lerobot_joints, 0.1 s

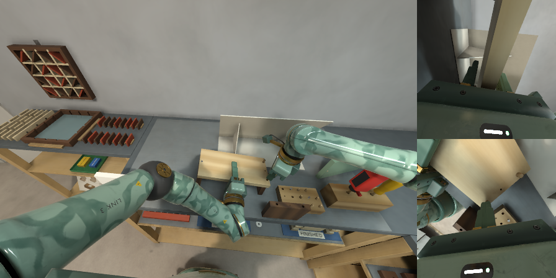R joints 74 49 -88 105 103 -87 23, 437 -202 127, 0 15 -99, 86 -51 -8, 0. L joints 64 -13 -133 72 31 -127 -104, 476 -64 109, 100 0 0, 0 -16 99, 36. Torso joints 388. Base. Head 5 46. Camera 129 7 626, 70 6 -72, 8 -100 0
{"right_j1.pos": 73.7, "right_j2.pos": 48.8, "right_j3.pos": -87.6, "right_j4.pos": 105.3, "right_j5.pos": 103.2, "right_j6.pos": -87.3, "right_j7.pos": 22.8, "right_grip.pos": 0, "left_j1.pos": 64.4, "left_j2.pos": -12.6, "left_j3.pos": -132.5, "left_j4.pos": 72.2, "left_j5.pos": 30.6, "left_j6.pos": -127.0, "left_j7.pos": -104.3, "left_grip.pos": 33, "t1.pos": 387.7, "forward.pos": 0.0, "left.pos": 0.0, "turn_left.pos": 0.0, "pan.pos": 4.7, "tilt.pos": 45.7}

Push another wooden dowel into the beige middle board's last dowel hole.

{"right_j1.pos": 72.9, "right_j2.pos": 48.4, "right_j3.pos": -87.9, "right_j4.pos": 104.7, "right_j5.pos": 102.6, "right_j6.pos": -86.8, "right_j7.pos": 22.5, "right_grip.pos": 0, "left_j1.pos": 64.5, "left_j2.pos": -12.7, "left_j3.pos": -132.6, "left_j4.pos": 72.1, "left_j5.pos": 30.6, "left_j6.pos": -126.8, "left_j7.pos": -104.4, "left_grip.pos": 33, "t1.pos": 387.2, "forward.pos": 0.0, "left.pos": 0.0, "turn_left.pos": 0.0, "pan.pos": 4.6, "tilt.pos": 45.7}
